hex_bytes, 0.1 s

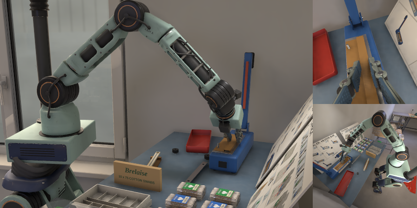R 274 371 1176, 32 68 66, 90 -1 -43, 21. Base. Camera 463, 0 20 98, 100 1 0

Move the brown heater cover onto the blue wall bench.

81C8007E6800800800ECE800800800
